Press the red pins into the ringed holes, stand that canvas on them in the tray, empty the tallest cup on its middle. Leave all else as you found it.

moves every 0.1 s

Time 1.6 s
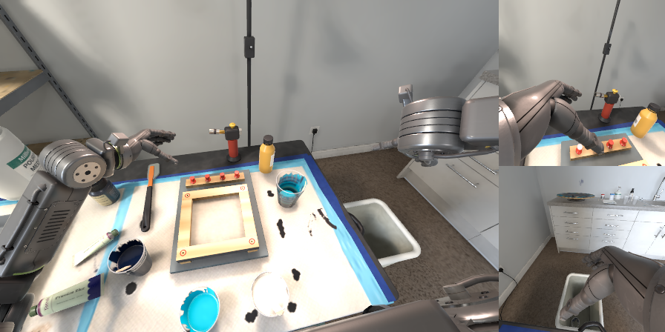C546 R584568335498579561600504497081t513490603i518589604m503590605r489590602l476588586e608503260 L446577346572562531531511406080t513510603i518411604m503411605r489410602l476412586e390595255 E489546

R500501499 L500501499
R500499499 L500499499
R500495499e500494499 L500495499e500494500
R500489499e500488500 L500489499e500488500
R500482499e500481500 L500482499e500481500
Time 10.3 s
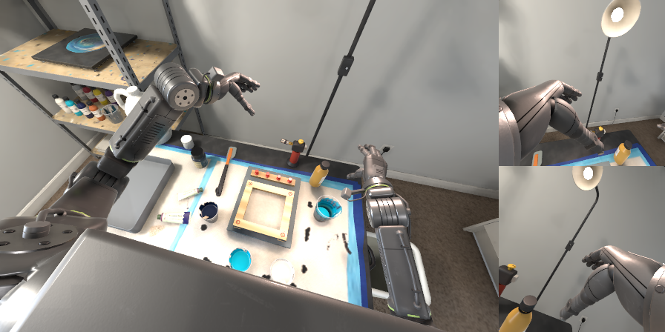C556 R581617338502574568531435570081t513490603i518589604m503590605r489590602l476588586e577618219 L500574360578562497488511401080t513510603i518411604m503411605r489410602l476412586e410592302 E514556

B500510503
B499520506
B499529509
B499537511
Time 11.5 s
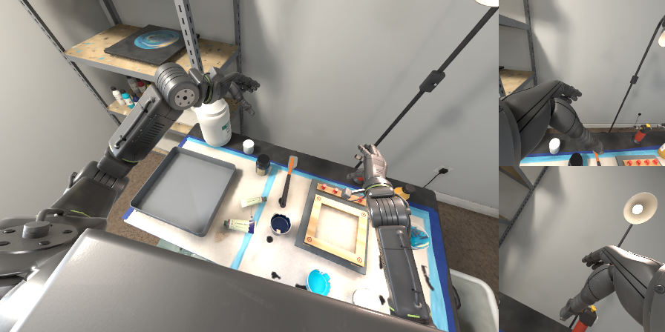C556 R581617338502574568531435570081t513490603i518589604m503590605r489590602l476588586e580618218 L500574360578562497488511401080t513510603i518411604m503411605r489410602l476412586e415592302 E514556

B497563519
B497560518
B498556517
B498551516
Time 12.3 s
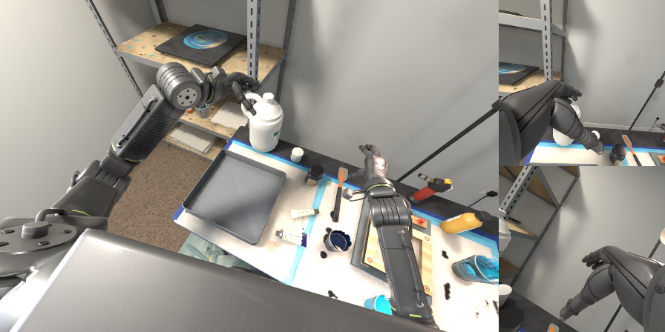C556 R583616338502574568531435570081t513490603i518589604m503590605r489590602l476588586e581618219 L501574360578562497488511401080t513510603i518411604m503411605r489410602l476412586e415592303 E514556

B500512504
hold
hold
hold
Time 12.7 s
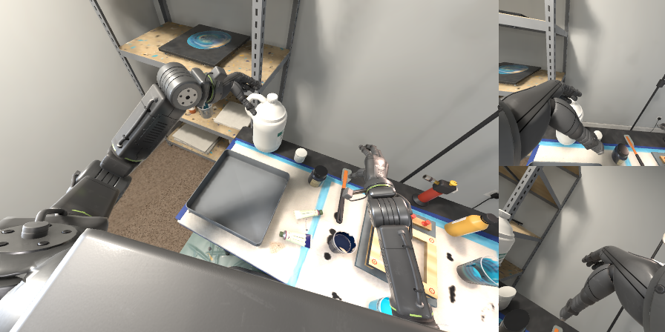C556 R583617338502574568531435570081t513490603i518589604m503590605r489590602l476588586e579618220 L501574360578562497487511401080t513510603i518411604m503411605r489410602l476412586e413592304 E514556

hold
hold
hold
hold
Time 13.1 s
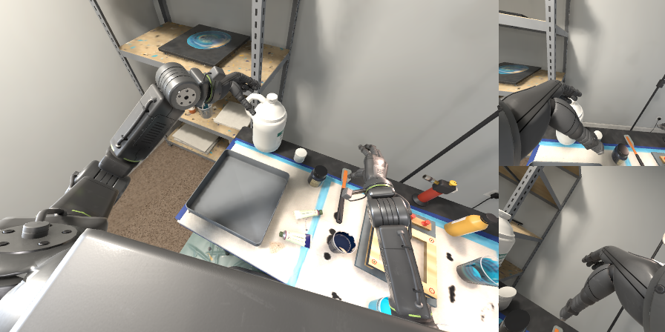C556 R582616338502574568531435570081t513490603i518589604m503590605r489590602l476588586e579618220 L501574360578562497488511401080t513510603i518411604m503411605r489410602l476412586e413592303 E514556

hold
hold
hold
hold
hold
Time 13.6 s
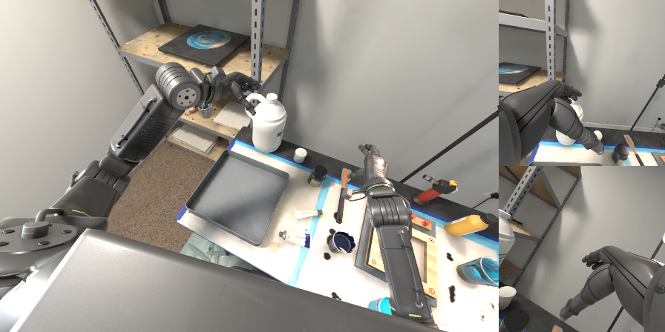C556 R582617338502574568531435570081t513490603i518589604m503590605r489590602l476588586e579618220 L501574360578562497488511401080t513510603i518411604m503411605r489410602l476412586e412592303 E514556

E486498
E459495
E430491
E413488
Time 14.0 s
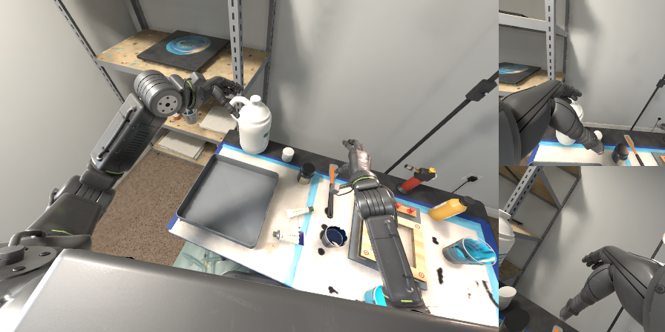C555 R567617348493574567521435573081t513490603i518589604m503590605r489590602l476588586e580618231 L484574359578562507501511401080t513510603i518411604m503411605r489410602l476412586e404593291 E507555

E418489
E444492
hold
hold
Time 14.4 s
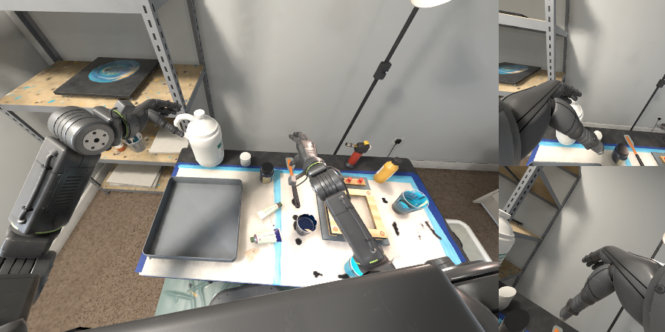C552 R533617363474574563500435576081t513490603i518589604m503590605r489590602l476588586e578619253 L450575350573562529529511405080t513510603i518411604m503411605r489410602l476412586e392593262 E490553

hold
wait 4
Rr500499500
Ri501500500r500485501l500495502
Ri502500500m501500500r500459492l502472506
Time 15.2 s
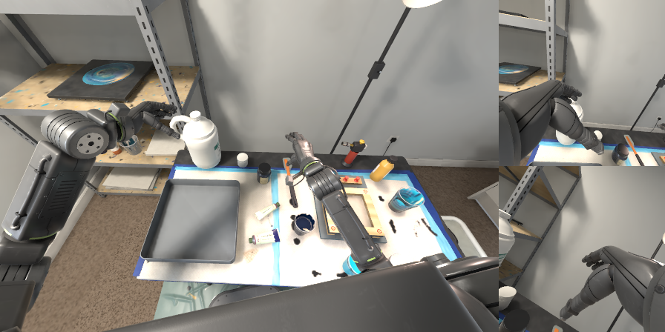C552 R531617363474574562499435576081t513490603i518589604m503590605r490586603l476587586e578619254 L448575349573562530530511405080t513510603i518411604m503411605r489410602l476412586e392593261 E490553

Rm502500500r502448467l506450491
Rr502462458l506453467
Rr502485467l502475462
Rl501495476
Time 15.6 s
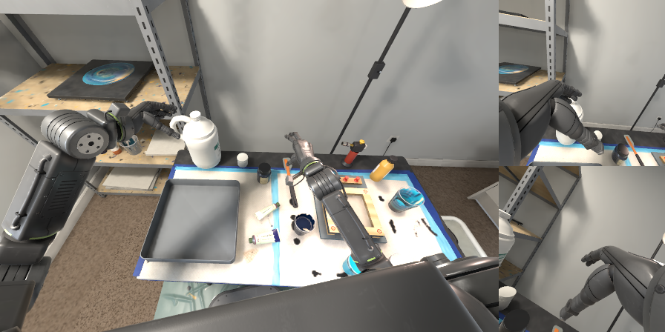C552 R531617363474574562499435576081t513490603i520589604m505590605r491533563l482532560e578619254 L448575349573562530530511405080t513510603i518411604m503411605r489410602l476412586e392593261 E490553

Rr501499494l501501490
Rt500502501i500495501m500498500r500501495
R505503503499503500500t500507501i500489501m500492500
R511505504498507500500t500511501i500486501m500488500
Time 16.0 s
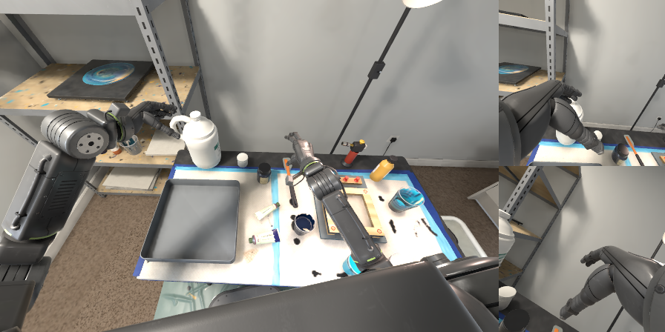C552 R532618363474574562499435576080t513492604i520583605m505587605r492534556l482533551e577619254 L448575349573562530530511405080t513510603i518411604m503411605r489410602l476412586e392593261 E490553

R519507506496512499500t500512501i500488500m500488500
R525509507494517499500t500512500i500489500m500488500
R531511508492520499500t500512500i500489500m500488500
R536513509491522500500t500511500i500489500m500488500
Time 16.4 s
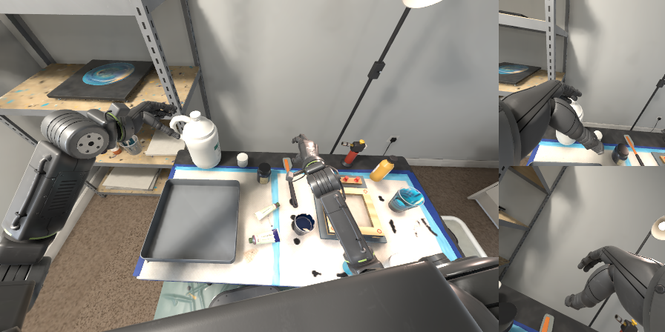C552 R539620365485577562512440579050t513507605i520568606m505571605r492534555l482533550e571621253 L448575349573562530530511405080t513510603i518411604m503411605r489410602l476412586e392593261 E490553

R540514509490523500500t500511500i500495500m500489500e477505505
R545516509489523500500t500503500i500496500m500495500e486503509
R550517509488522501500t500503500m500497500e493501513
R556518509487521501500t500502499i500497499m500498499e499499516
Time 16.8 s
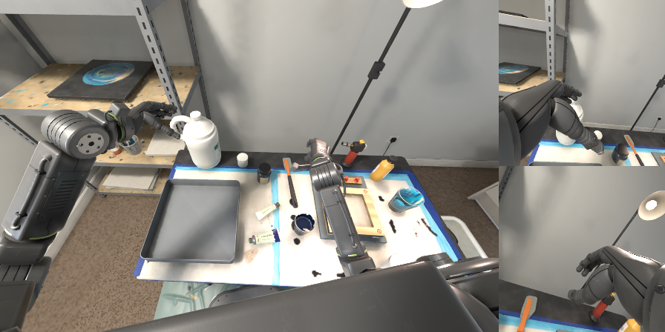C552 R554624368499584554532449580033t513515605i520561606m505561605r492534555l482533550e566622256 L448575349573562530530511405080t513510603i518411604m503411605r489410602l476412586e392593261 E490553

R561519508486519502500t501517496i499491498m500491497r500500499l500500498e506497517
R565520506485516503500t500501500i500499500m500499500r500500501l500500499e514494518
R567521504484512503500t500498501i501503501m500502501r500500501e524491517
R568522503483508503500i501505501l500500501
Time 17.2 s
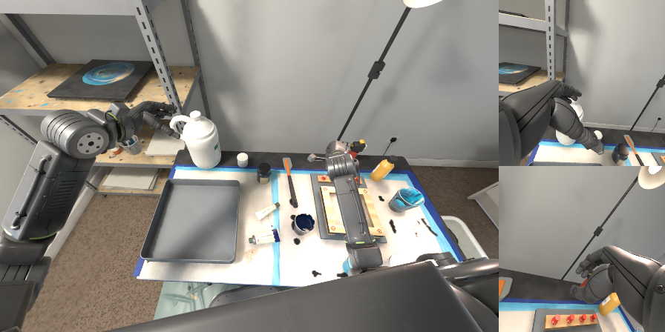C552 R574631369505592539549464579025t513521604i519558605m505558605r492534556l482533549e570621262 L448575349573562530530511405080t513510603i518411604m503411605r489410602l476412586e392593261 E490553

R569521502483503503500
R569521500482499503500
R569522498482494503500
R568522497482491502500
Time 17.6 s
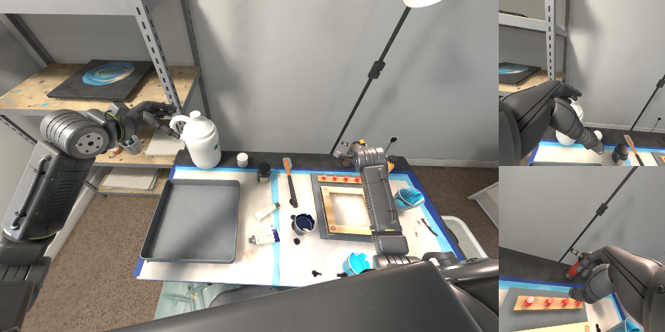C552 R596638368502598519550482585029t513518605i520560605m505560605r492534556l482533550e583615267 L448575349573562530530511405080t513510603i518411604m503411605r489410602l476412586e391593261 E490553

R565524497483488501500
R559528499485487500500
R543537504489490500500
R526545509494494500500
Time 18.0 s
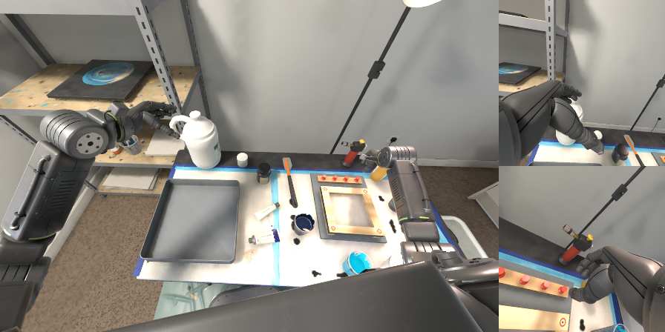C552 R615647367500600502538498593029t513518605i520560605m505560605r492534556l482533550e594606272 L448575349573562530530511405080t513510603i518411604m503411605r489410602l476412586e391593261 E490553

R512545512
R504539511
R501526508
R500515505
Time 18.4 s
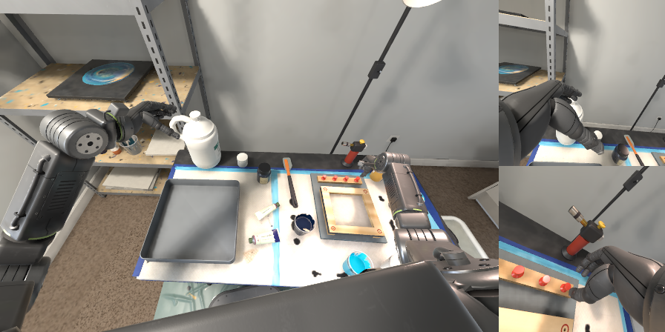C552 R619659370500600500536500593029t513518605i520560605m505560605r492534556l482533550e591605278 L448575349573562530530511405080t513510603i518411604m503411605r489410602l476412586e391593260 E490553

hold
hold
hold
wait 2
R501503502
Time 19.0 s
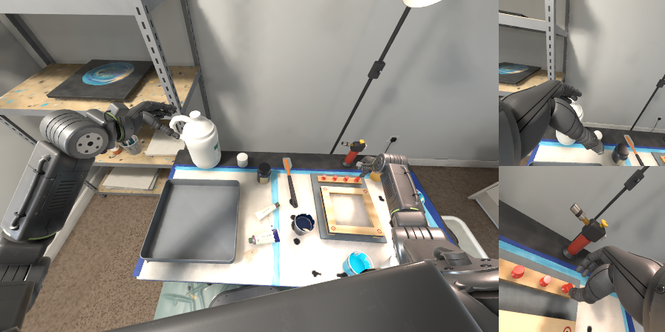C552 R618660370500600500536500593029t513518605i520560605m505560605r492534556l482533550e591605279 L448575349573562530530511405080t513510603i518411604m503411605r489410602l476412586e391593260 E490553

R501504503
hold
R501504502
hold
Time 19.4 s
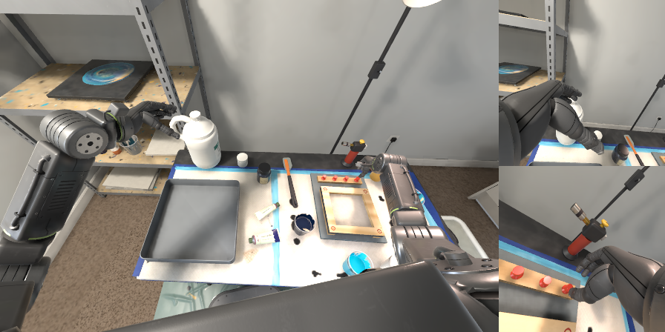C552 R619661371500600500536500593029t513518605i520560605m505560605r492534556l482533550e591605279 L448575349573562530530511405080t513510603i518411604m503411605r489410602l476412586e391593260 E490553

hold
hold
R504510501500501500500
R506517501500503500500
R507524501500504500500
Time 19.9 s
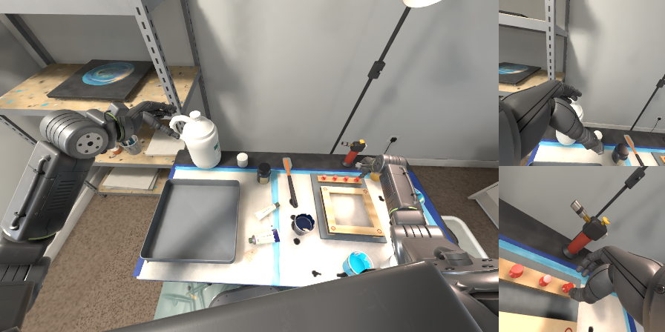C552 R619663371500600500537500593029t513518605i520560605m505560605r492534556l482533550e590605280 L448575349573562530530511405080t513510603i518411604m503411605r489410602l476412586e391593261 E490553

R507526500t500504500i500497500m500497500
R505525501500502500500t500506500i500494500m500495500
R504523501t500506500
R502516501t500505500i500494500m500495500
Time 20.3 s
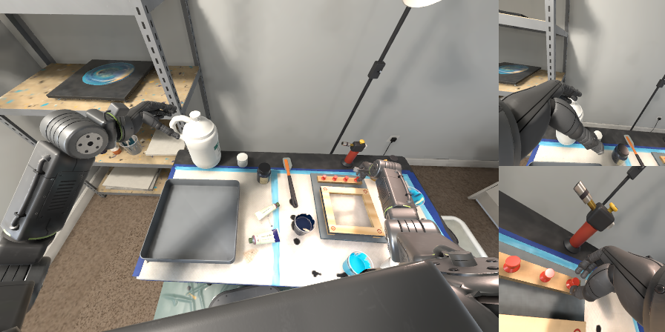C552 R621670371500600500539500592020t513523605i520555606m505556605r492534556l482533550e588604283 L448575349573562530530511405080t513510603i518411604m503411605r489410602l476412586e391593260 E490553

Rt500504500i500494500m500495500
Rt500505500i500494500m500495500
Rt500505500i500494500m500495500
Rt499500500i500499500m500495500
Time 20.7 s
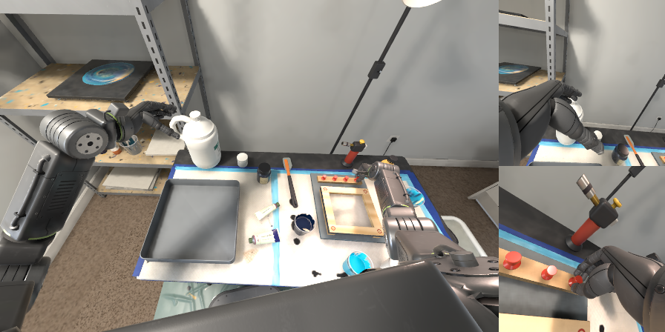C552 R621672370500600500540500592011t513527605i521550606m505550605r492534556l482533550e587604284 L448575349573562530530511405080t513510603i518411604m503411605r489410602l476412586e391593260 E490553

Rt500502499i499498499m500499500
Rt500508498i499495499m500499499r500500499l500500499
R501501502t501512496i499494498m500497498r500500497l500500498
R501493502l501500498
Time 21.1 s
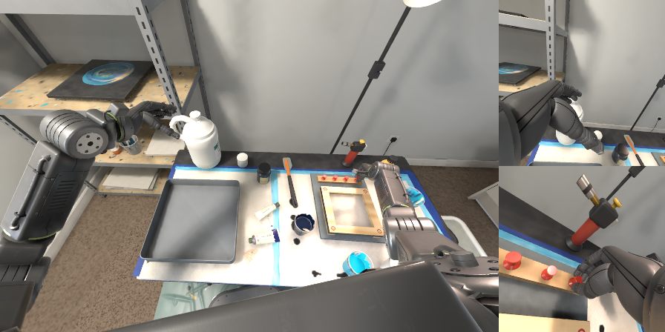C552 R621672370500600500540500592009t512528605i520549606m505550605r492534555l482533549e587604284 L448575349573562530530511405080t513510603i518411604m503411605r489410602l476412586e391593260 E490553

R501483501t502510497i499494498m500496498l501500498
R501473499r500500498l501500498
R502468495r500500498
R501473481499497500500
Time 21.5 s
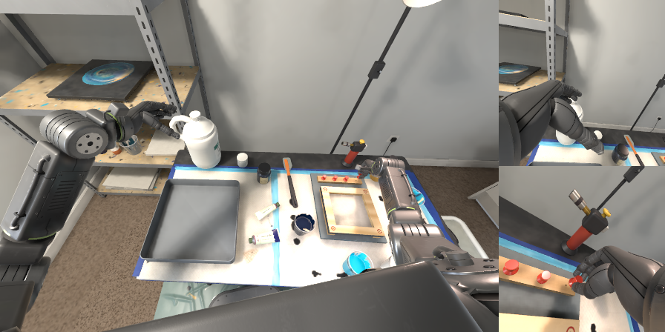C552 R621664370500600500540500592009t512528604i521549606m505550605r492534552l483533547e590605280 L448575349573562530530511405080t513510603i518411604m503411605r489410602l476412586e391593260 E490553

R500482464499495500500t502512497i498493498m499495498r500500498l500500498
R499492447499492500500t502513496i498492497r500500498
R499498437500491501500m500494497r500500498l500500498
R498501432500490501500t502513496r500500498l500501498
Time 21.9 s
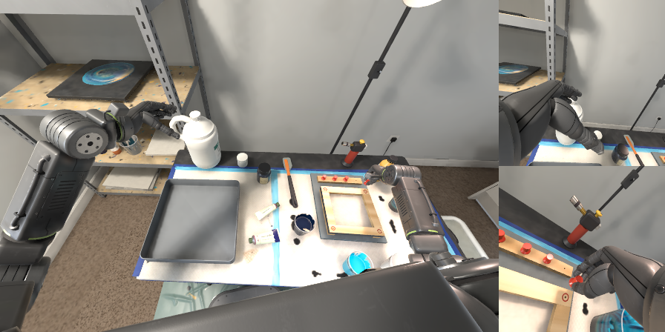C552 R621659355501600500533500594008t512529605i521549606m505549605r492534550l482533545e596607262 L448575349573562530530511405080t513510603i518411604m503411605r489410602l476412586e391593260 E490553

R498503430500489501500
R499503429499489501500r500501498
R499504429499489501500
R499503431499490501500
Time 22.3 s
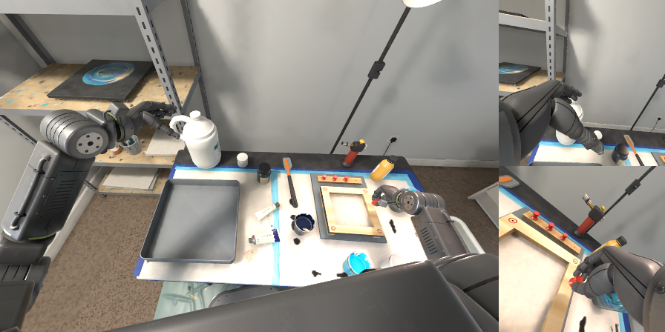C552 R620659332500600500521500598008t512528605i521549606m506549605r492534548l482534543e600604238 L448575349573562530530511405080t513510603i518411604m503411605r489410602l476412586e391593261 E490553

R499504435499491500500
R500506447499493500500
R501508462500495500500t503514496r499501499l500501500
R501508479500497501500
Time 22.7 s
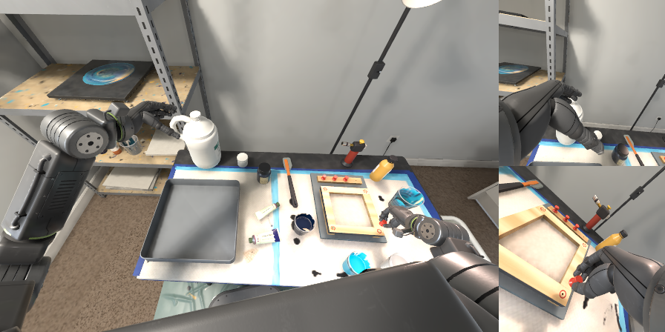C552 R619660313500600500513500599008t513528605i521549606m506549605r492535548l482534543e600598222 L448575349573562530530511405080t513510603i518411604m503411605r489410602l476412586e392593261 E490553

Rt502510497i498494498m499496499
Rr500501500
hold
hold
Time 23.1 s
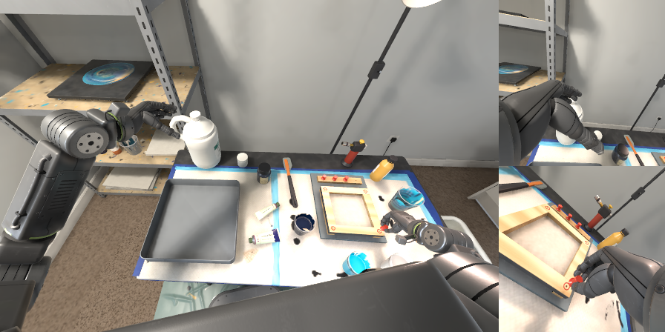C552 R619661311500600500511500599009t513528605i520549606m505549605r491536547l482535543e600597220 L448575349573562530530511405080t513510603i518411604m503411605r489410602l476412586e391593261 E490553

hold
hold
R501506501t502511497i499493498m500496498
R501510501
R500512501
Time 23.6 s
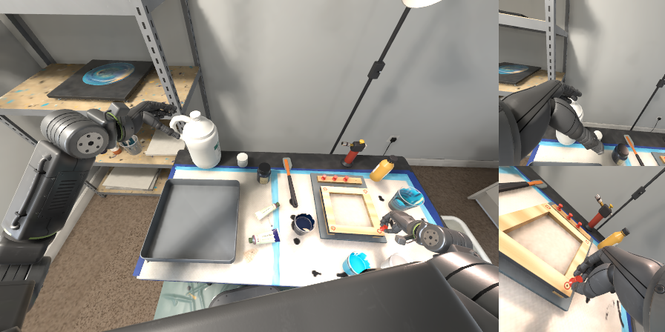C552 R619662311500600500511500599008t513528605i521549606m505549605r491536547l482535543e600597220 L448575349573562530530511405080t513510603i518411604m503411605r489410602l476412586e391593261 E490553

R500512501t502512496i498492497
R500512501
R501511501
R501508501
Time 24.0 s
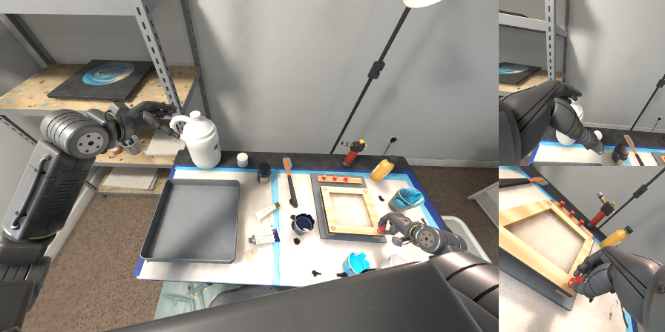C552 R619665311500600500511500599008t513528605i520549606m505549605r491536547l482535543e600598221 L448575349573562530530511405080t513510603i518411604m503411605r489410602l476412586e392593261 E490553

Rt501513496m500495498
hold
hold
R502507501
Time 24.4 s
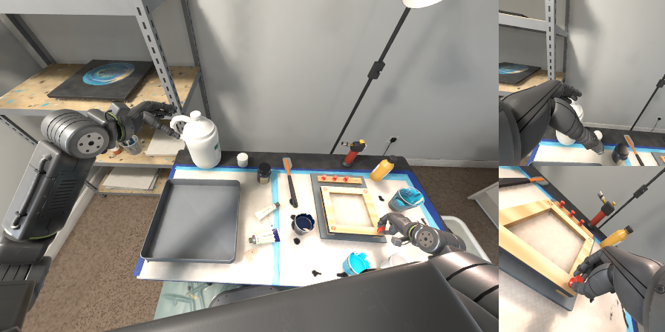C552 R619665311500600500511500599008t513528605i520549606m505549605r491536547l482535543e600598222 L448575349573562530530511405080t513510603i518411604m503411605r489410602l476412586e392593261 E490553

R502510501
R502513501
R502514500
R501515499
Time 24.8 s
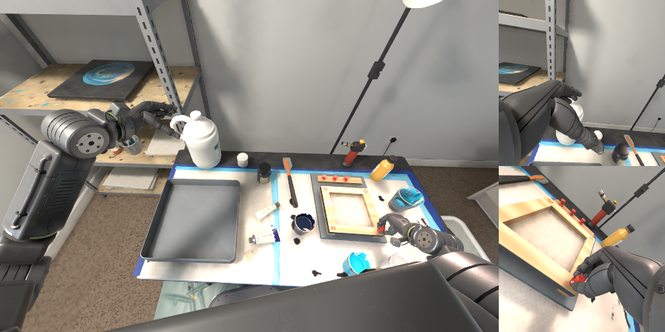C552 R620667311500600500511500599004t513531604i520547605m505548604r491536547l482535543e600599222 L448575350573562530530511405080t513510603i518411604m503411605r489410602l476412586e392593261 E490553

R501514499t501508497i499495498m500497499l500500499
R500515498t501509497i499495498
R500516498i499494498
R500516499t501507498i499494498
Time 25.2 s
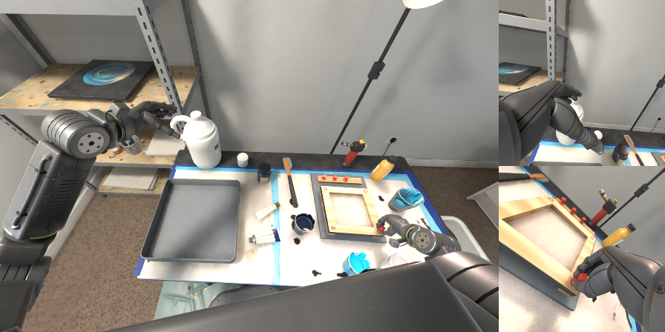C552 R620669311500600501511499599004t512533603i520547605m505551605r491536547l482535542e600599223 L448575350573562530530511405080t513510603i518411604m503411605r489410602l476412586e392593262 E490553

R500515499t501506498i499495498l500500501
Rt501505499i499496499m500494498r500500501
hold
Rr500499502l501499502
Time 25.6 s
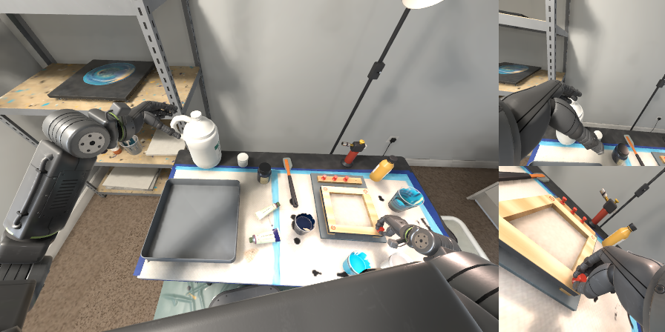C552 R620669311500600501511499599005t512531604i520546605m505551605r491536548l481535543e600600224 L449575350573562530530511405080t513510603i518411604m503411605r489410602l476412586e393593262 E490553

hold
R501510499t500503499i499498499m500498499l500500501
R501508499t500500499i500500499m500499500r500501499l500500499
R501507499t500499500i500501500m500501500
R501505499t500498500i500502500m500502500l500500499
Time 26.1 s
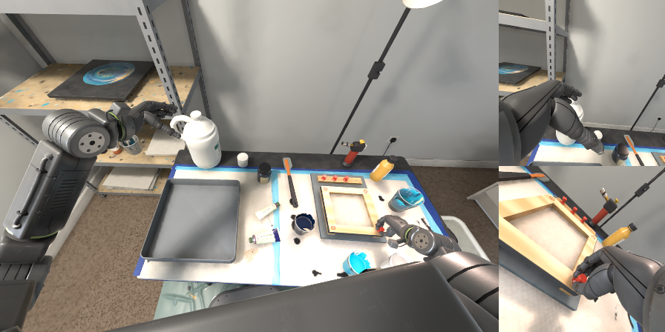C552 R620669311500600501511499599006t512530603i520547605m505551605r492536549l482534544e599599223 L449575350573562530530511405080t513510603i518411604m503411605r489410602l476412586e392593262 E490553

R501504499t500497500i500503500m500503500
Rt500496500i500504500m500504500l500501500
R501498500t500489501i501513501m500510501r500500501l500500501
R501488501t501487502i501515501m500512501r500498504l501498502
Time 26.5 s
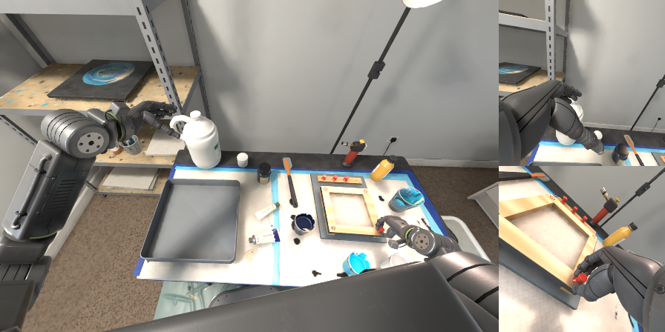C552 R620669310500600500511500599015t512526603i520552605m505555605r492536549l481534544e599599222 L448575349573562530530511405080t513510603i518411604m503411605r489410602l476412586e392593261 E490553

R501479505t500491501i499513500r500498504l501499504
R499474511t500497500i499503500m500501500r500500503
R496478525500501500500t500501500i499498500m500497500r500500503l500500502
R494487543500502500500r500500502l500500501
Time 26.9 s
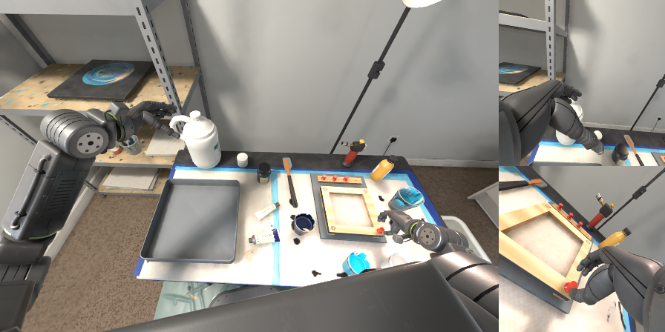C552 R619662313500600500512500599032t512518604i520562605m505562605r492535553l482533548e600598222 L448575349573562530530511405080t513510603i518411604m503411605r489410602l476412586e392593261 E490553

R491497558500503500500l500500501
R490502567500503500500r500500501l500500501
R490504570500503500500l500500501
R489504570500503500500r500499501l500500501
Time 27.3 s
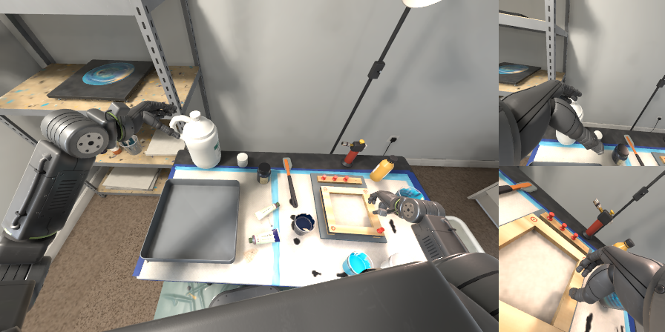C552 R615661333500600500515500599029t513519605i520560605m505560605r492535555l482533549e600604239 L448575349573562530530511405080t513510603i518411604m503411605r489410602l476412586e391593261 E490553

R489504570500503500500
R489504570500503500500l501500501
R489504570500503499500
R490504568500503499500
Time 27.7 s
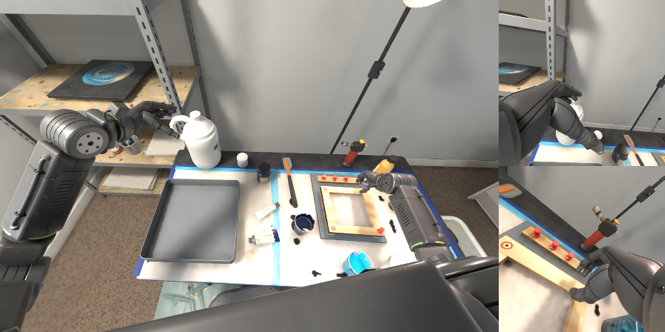C552 R612662355499600499518501598029t513518605i520560605m505560605r492534555l482533550e596607261 L448575349573562530530511405080t513510603i518411604m503411605r489410602l476412586e391593261 E490553

R491508557501503500500
R494514540501502500500
R496517522
hold
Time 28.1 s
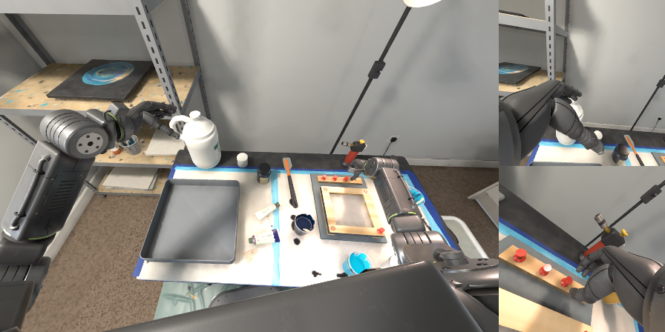C552 R609665370500600500521501598029t513518605i520560605m505560605r492534555l482533550e590606277 L448575349573562530530511405080t513510603i518411604m503411605r489410602l476412586e391593260 E490553

R499508504
hold
hold
hold
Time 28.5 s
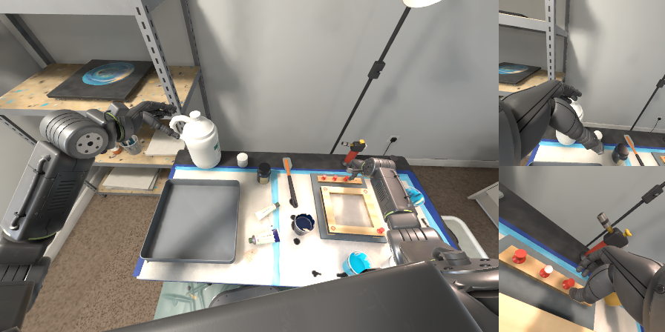C552 R609666371500600500521500598029t513518605i520560605m505560605r492534555l482533550e589606278 L448575349573562530530511405080t513510603i518411604m503411605r489410602l476412586e391593260 E490553

R501509502
R501515502t500503500i500498500m501497500
R500519502t500505500i500496500m501495500
R500519503t500505500i500496500m500495500
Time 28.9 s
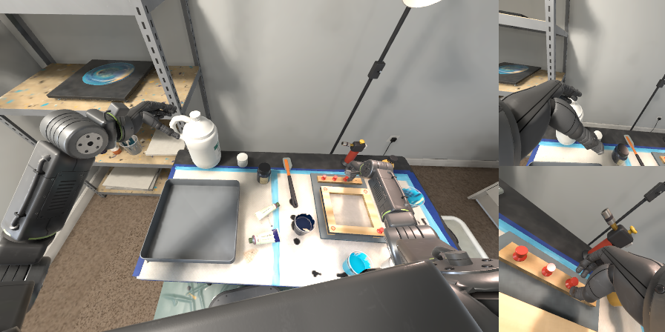C552 R609670371500600500521500598023t513522605i520558605m506557605r492534555l482533550e588606280 L448575349573562530530511405080t513510603i518411604m503411605r489410602l476412586e391593261 E490553

R500514502t500505500i500496500m500494500
Rt500504500i500496500m500494500
R501505501t500505500i500496500m500494500
Rt500505500i500496500m500494500
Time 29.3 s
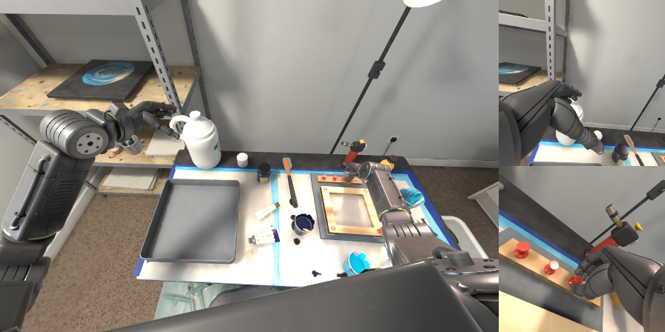C552 R608672371500600500521500598012t513527605i520553605m505550606r492534555l482533550e587606281 L448575349573562530530511405080t513510603i518411604m503411605r489410602l476412586e391593260 E490553

Rt500505500i500495500m500494500
Rt500500499i500495500m500500499
Rt500503499i500499500m500497499
R501501501t500508498i499499499m499495498
